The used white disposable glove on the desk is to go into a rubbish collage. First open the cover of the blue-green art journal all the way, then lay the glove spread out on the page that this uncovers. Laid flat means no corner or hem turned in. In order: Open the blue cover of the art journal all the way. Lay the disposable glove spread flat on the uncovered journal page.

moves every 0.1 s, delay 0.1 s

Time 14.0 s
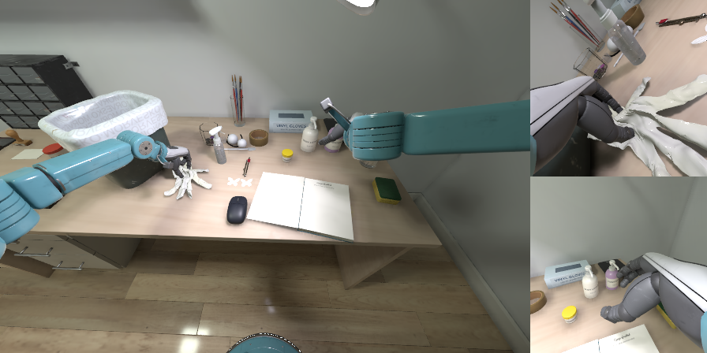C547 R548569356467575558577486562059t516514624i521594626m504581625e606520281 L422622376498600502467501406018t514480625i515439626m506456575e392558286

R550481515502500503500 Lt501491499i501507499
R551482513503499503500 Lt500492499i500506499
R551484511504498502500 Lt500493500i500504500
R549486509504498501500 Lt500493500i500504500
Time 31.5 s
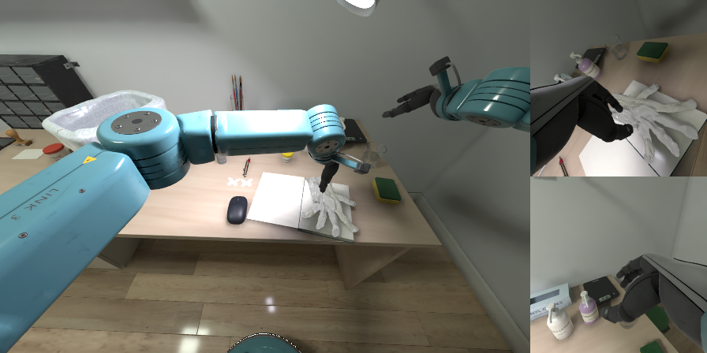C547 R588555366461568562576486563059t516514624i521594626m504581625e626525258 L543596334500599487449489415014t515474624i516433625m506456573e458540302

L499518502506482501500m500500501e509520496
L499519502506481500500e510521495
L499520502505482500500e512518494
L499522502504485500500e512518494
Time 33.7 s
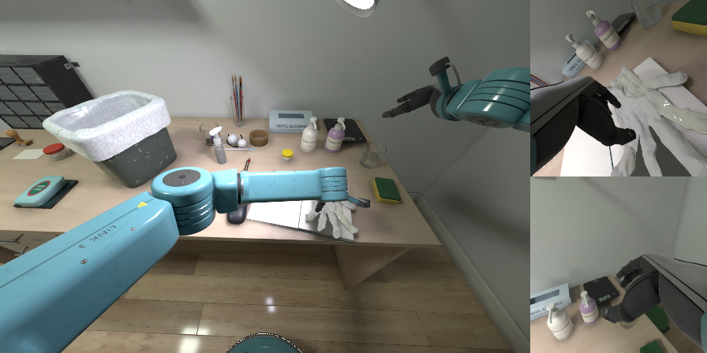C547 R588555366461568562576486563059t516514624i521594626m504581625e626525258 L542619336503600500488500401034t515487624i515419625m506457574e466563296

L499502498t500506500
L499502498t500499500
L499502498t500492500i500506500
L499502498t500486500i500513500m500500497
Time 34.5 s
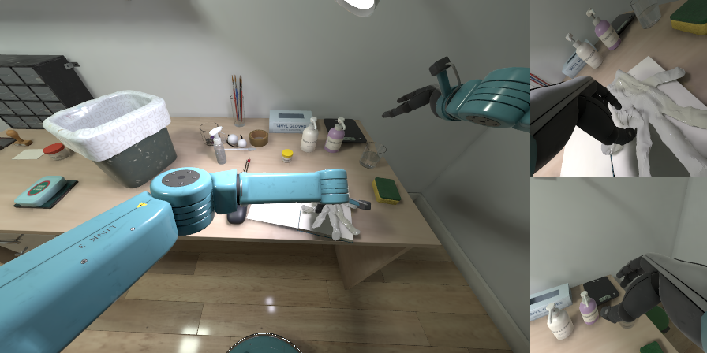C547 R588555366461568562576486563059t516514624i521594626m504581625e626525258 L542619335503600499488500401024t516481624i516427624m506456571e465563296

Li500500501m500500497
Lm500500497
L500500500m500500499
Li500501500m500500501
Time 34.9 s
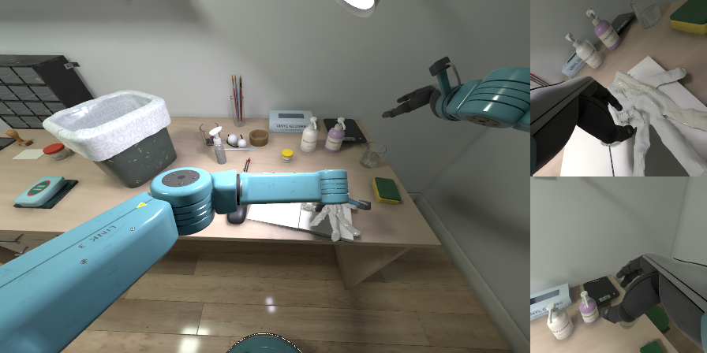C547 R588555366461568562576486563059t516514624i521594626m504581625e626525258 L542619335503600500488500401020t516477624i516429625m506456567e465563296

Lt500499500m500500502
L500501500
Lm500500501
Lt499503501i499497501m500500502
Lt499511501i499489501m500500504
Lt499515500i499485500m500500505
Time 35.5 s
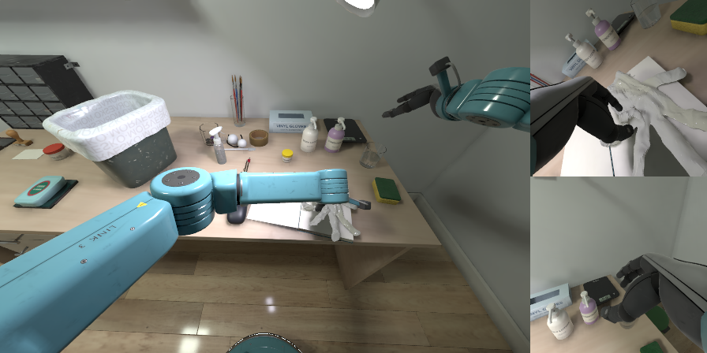C547 R588555366461568562576486563059t516514624i521594626m504581625e626525258 L542619335503600499488500401019t515477624i516429625m506456569e465563296

Lt500512500i500486500
Li500489500
hold
Li500496500
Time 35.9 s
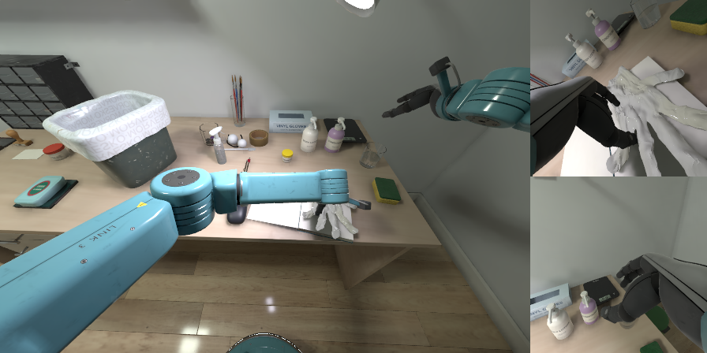C547 R588555366461568562576486563059t516514624i521594626m504581625e626525258 L542619334503600499488500401042t515492625i515413625m506456574e465563296

hold
Lt500496500i500502500
Lt501491499i501509500m500500498
Lt501487499i501514500m500500497
Lt501488499i501513500m500500497
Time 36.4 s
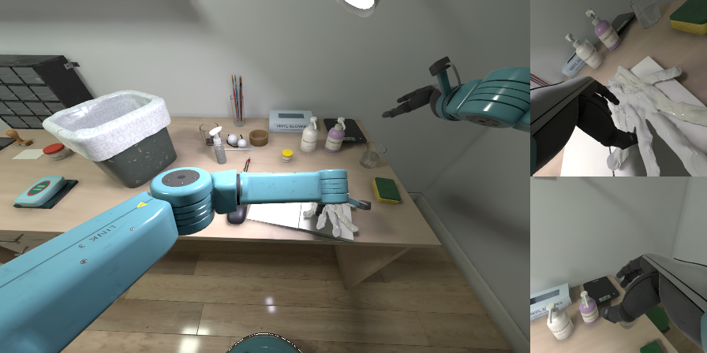C547 R588555366461568562576486563059t516514624i521594626m504581625e626525258 L542619335503600499488500401039t515489624i515412625m506456574e465563296

Lm500500497
Lt500496500i500505500m500500497
Lm500500497
Lm500500497
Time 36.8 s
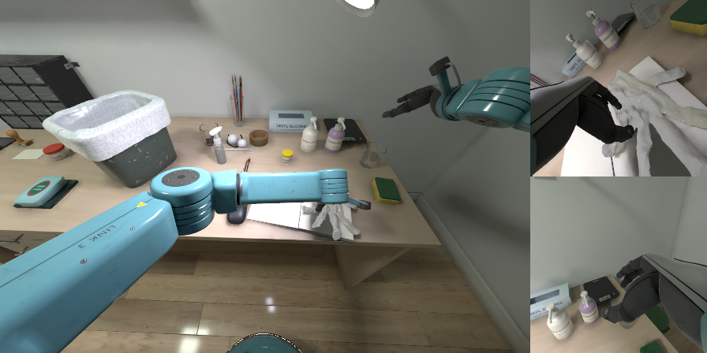C547 R588555366461568562576486563059t516514624i521594626m504581625e626525258 L542619335503600500488500401022t516478624i516424625m506456569e465563296

Lm500500499
Lm500500501
Lm500500503
Lt499500501m500500503
Li499500500m500500503
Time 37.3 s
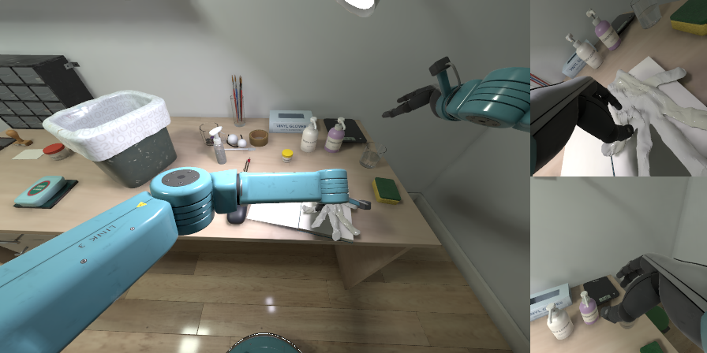C547 R588555366461568562576486563059t516514624i521594626m504581625e626525258 L542619335503600500488500401021t516477624i516426625m506456569e465563296

hold
Li500501500m500500502
Lt500499500
hold
L500501499m500500501
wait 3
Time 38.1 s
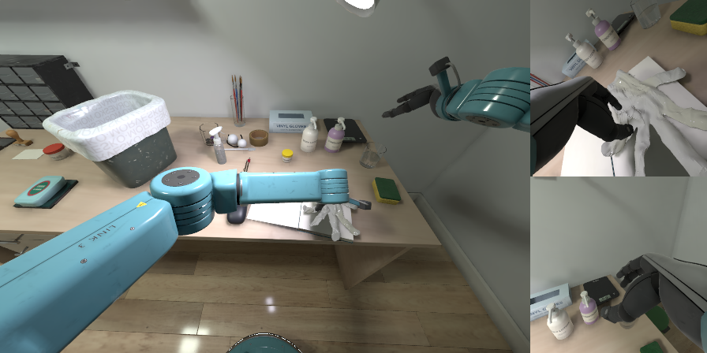C547 R588555366461568562576486563059t516514624i521594626m504581625e626525258 L542619334503600499488500401019t516476625i515426625m506456573e465563296

L500500500
hold
hold
Li500501500
hold
hold
L500501500
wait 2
Lt499503500i501497500
Lt498512500i502495500
Li502494500
Lt498512500i502494500
Lt499509499i503494500
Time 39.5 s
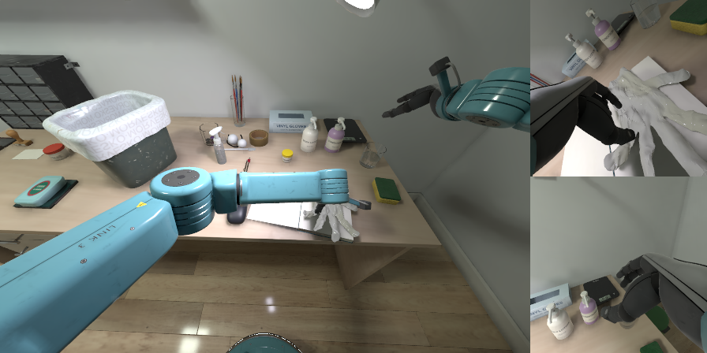C547 R588555366461568562576486563059t516514624i521594626m504581625e626525258 L542619334503600499488500401032t514486625i517422625m506456573e465563296

L500501500i503494500
hold
hold
hold
Li501499500
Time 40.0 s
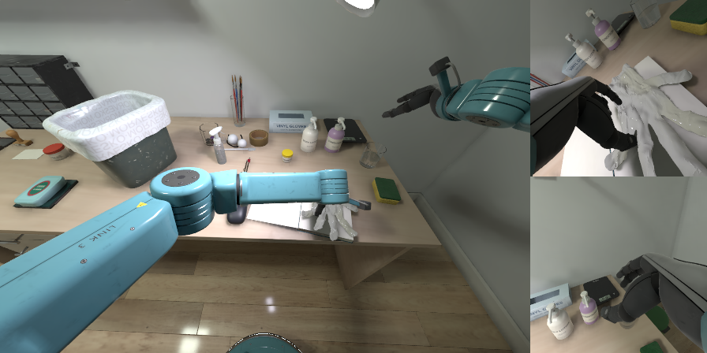C547 R588555366461568562576486563059t516514624i521594626m504581625e626525258 L542619334503600499488500401042t513493624i521415625m506456573e465563296

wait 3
L500491500
L500482500
L500476500
L499475501
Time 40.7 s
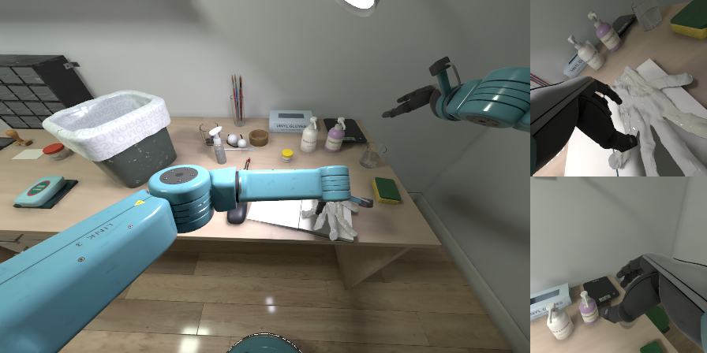C547 R588555366461568562576486563059t516514624i521594626m504581625e626525258 L542616334503600499488500401043t513493624i521415625m506456573e465561297

L495471503500499500500
L489467507500498500500
L481465512499497499500e483475511
L474465515498496499500e477469512
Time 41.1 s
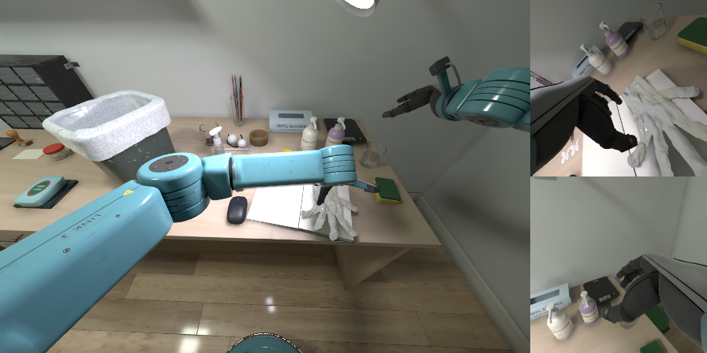C547 R588555366461568562576486563059t516514624i521594626m504581625e626525258 L540603336503600499489500401043t513493624i521415625m506456573e463556299

L468467518498496499500e473472510
L466469519498495499500e471477507
L465473520498495499500e473477506
L466477520498495500500e474481504
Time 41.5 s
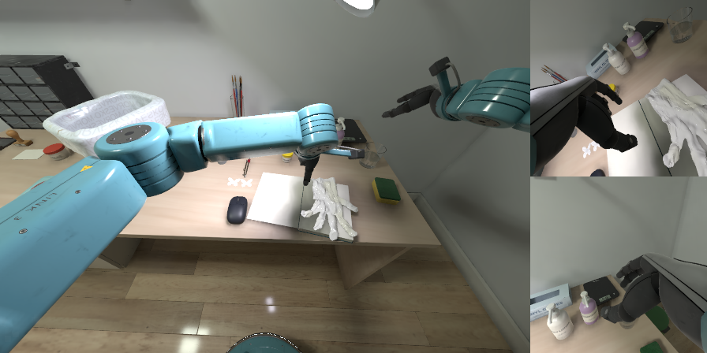C547 R588556366461567562576486563059t516514624i521594626m504581625e626525258 L527590343505600497495497400043t513493624i521415625m506456573e452545304

L471483517499496500500e479489502
L478489512499497500500e484494501
L488495506
L496499503500499500500
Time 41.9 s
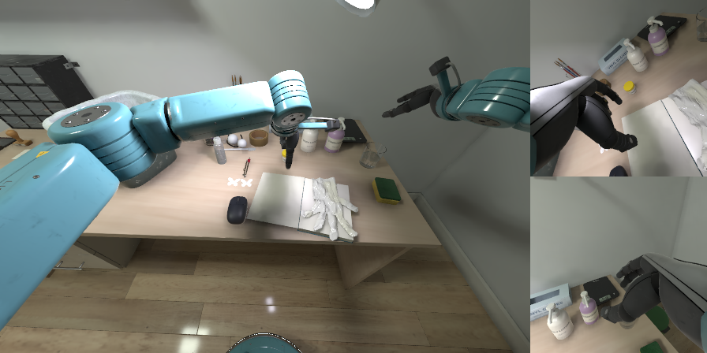C547 R588555366461568562576486563059t516514624i521594626m504581625e626525258 L515582350506600496501496400043t513493624i521415625m506456573e442539305

hold
hold
hold
hold
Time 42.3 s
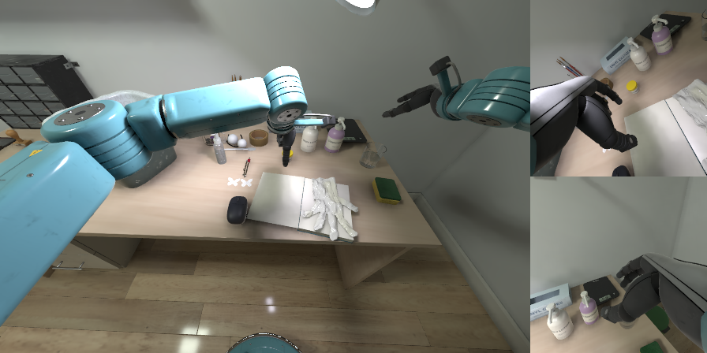C547 R588555366461568562576486563059t516514624i521594626m504581625e626525258 L514581350506600496502496400043t513493624i521415625m506456573e442538305

hold
hold
hold
hold
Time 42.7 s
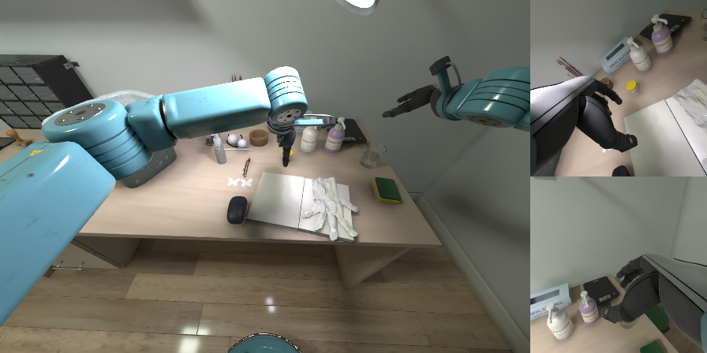C547 R588555366461568562576486563059t516514624i521594626m504581625e626525258 L514581350506600496502496400043t513493624i521415625m506456573e442539305

hold
hold
hold
hold
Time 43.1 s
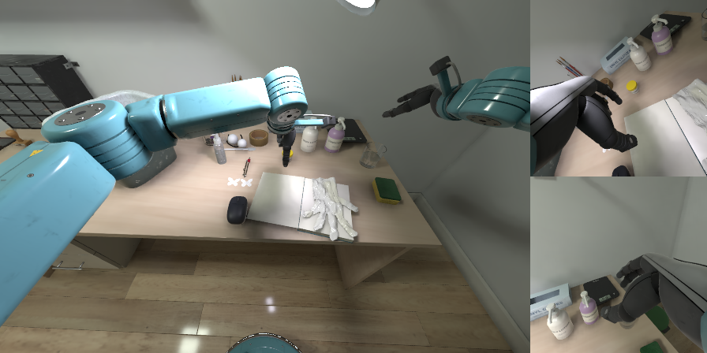C547 R588555366461568562576486563059t516514624i521594626m504581625e626525258 L514581350506600496502496400043t513493624i521415625m506456573e442538305

done
